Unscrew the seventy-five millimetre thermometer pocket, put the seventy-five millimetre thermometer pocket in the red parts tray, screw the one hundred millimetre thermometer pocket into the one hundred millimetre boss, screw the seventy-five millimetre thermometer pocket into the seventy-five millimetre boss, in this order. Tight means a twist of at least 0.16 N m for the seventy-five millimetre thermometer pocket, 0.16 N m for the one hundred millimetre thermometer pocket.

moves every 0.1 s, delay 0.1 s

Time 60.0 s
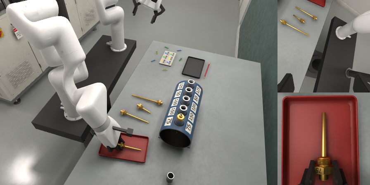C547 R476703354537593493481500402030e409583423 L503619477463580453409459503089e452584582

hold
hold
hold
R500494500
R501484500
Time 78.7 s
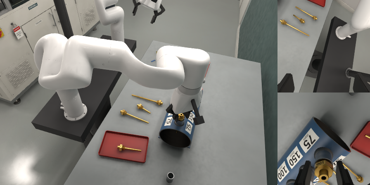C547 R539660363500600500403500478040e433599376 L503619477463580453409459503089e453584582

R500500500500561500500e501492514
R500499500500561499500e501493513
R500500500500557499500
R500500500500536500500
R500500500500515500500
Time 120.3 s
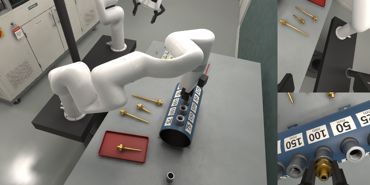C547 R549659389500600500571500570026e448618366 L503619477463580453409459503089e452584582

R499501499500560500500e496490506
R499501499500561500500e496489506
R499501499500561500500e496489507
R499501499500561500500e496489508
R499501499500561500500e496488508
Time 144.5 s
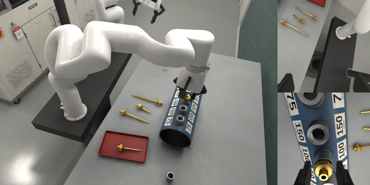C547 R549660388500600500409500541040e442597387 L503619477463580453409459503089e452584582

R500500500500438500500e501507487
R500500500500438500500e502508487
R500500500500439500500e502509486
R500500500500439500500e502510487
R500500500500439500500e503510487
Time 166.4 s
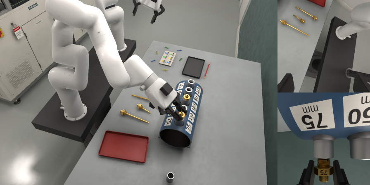C547 R538658363569550447560500580030e430593446 L503619477463580453409459503089e452584582

R500502500e502501500
R500502500e502501500
R500501500e502501500
Re501500500
hold
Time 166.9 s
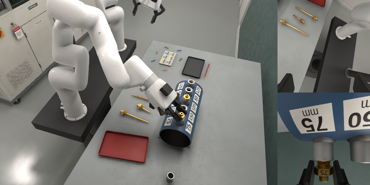C547 R538659363569550448560500580030e430593446 L503619477463580453409459503089e452584582

hold
R500500500500500500514
hold
hold
hold
R500500500501500501500
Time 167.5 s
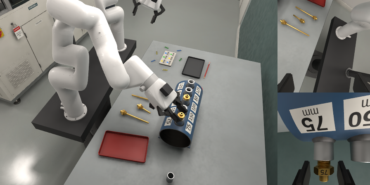C547 R538659363569549448560500580044e430593446 L503619477463580453409459503089e452584582

R501498500507502504500
R501496499514505508500
R500496497520508512500
R499503497524509515500
R500507499525510518500
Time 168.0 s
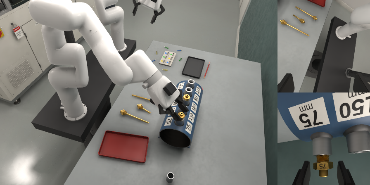C547 R539657363561563453565493575044e419585430 L503619477463580453409459503089e452584582

R501505503525511518500
R502498504523512518500
R501498501522513519500
R501499500521513520500
R501498499520514520500e530516448
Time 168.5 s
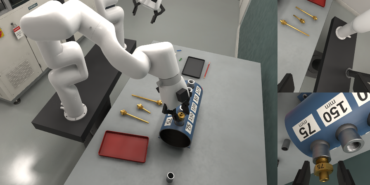C547 R539659363530593477582488556044e422584410 L503619477463580453409459503089e452584582

R500498499516512518500
R500499497512510515500
R500499498507506509500
R501499499503503504500
hold
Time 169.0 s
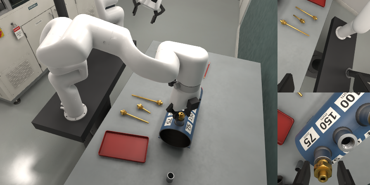C547 R539659363501600499592499538044e435592391 L503619477463580453409459503089e452584582

hold
hold
R499499499500500500460
R500499499500500500460
R500499500500500500460
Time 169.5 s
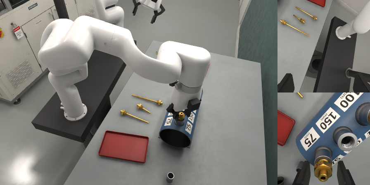C547 R539658363500600500593500538043e436593390 L503619477463580453409459503089e452584582

R500500500500500500470
hold
hold
R500500500500513500500
R500501500500535500500
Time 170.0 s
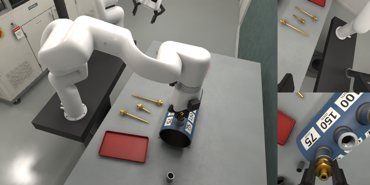C547 R539658362500600500593500536026e436593390 L503619477463580453409459503089e452584582

R500501500500553500500
R500501500500559500500
R500501500500560500500
R500501500500560500500
R500501500500559500500
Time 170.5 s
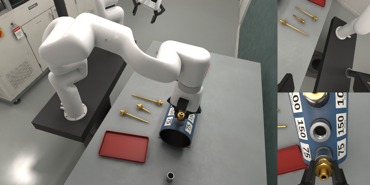C547 R539658362500600500584500446026e437592393 L503619477463580453409459503089e452584582

R500501500500560500500
R500501500500560500500
R501501500500561500500
R501501500500560500500
R500501500500560500500
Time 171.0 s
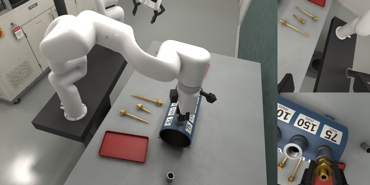C547 R539658363500600500494500400026e438591396 L502619477463580453409459503089e453584582

R500501499500560500500
R500501499500560500500
R500501499500560500500
R500501499500560500500e500500500
R500501499500560500500
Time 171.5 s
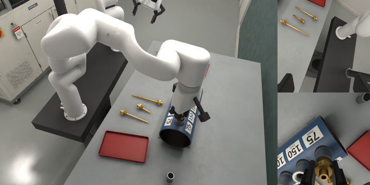C547 R539658363500600500410500457026e438591398 L503619477463580453409459503089e452584582

R500501499500559500500
R500501499500560500500
R499501499500560500500
R499501499500560500500
R499501499500560500500
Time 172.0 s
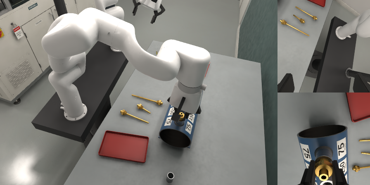C547 R539658363500600500418500558026e439591400 L503619477463580453409459503089e452584582

R499501499500560500500
R499501499500559500500
R499501499500547500500
R499501499500524500500
R499501499500508500500
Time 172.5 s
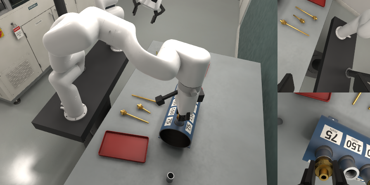C547 R539659363500600500498500600026e440591401 L503619477463580453409459503089e452584582

hold
hold
R499501499500500500514
hold
hold
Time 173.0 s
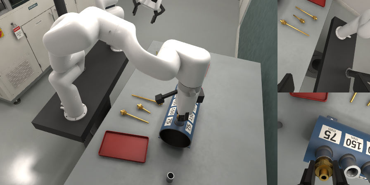C547 R539659362500600500502500600032e440591401 L503619477463580453409459503089e452584582

hold
R500499502500495500500
R500500501500475500500
R500500500500453500500
R500499500500441500500
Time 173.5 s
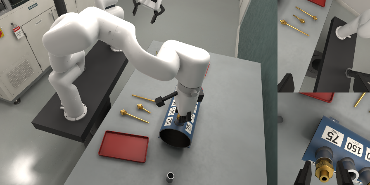C547 R539659362500600500479500598040e439591401 L503619477463580453409459503089e452584582

R500500500500439500500
R500500500500439500500
R500500500500438500500
R500500500500438500500e497500493
R500500500500438500500
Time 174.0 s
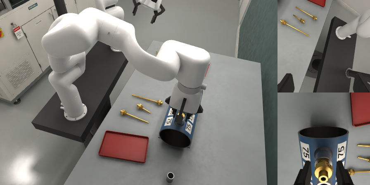C547 R539659362500600500404500528040e439591400 L503619477463580453409459503089e452584582

R500500500500438500500
R500500500500440500500
R500500500500438500500
R500500499500439500500
R500500500500439500500
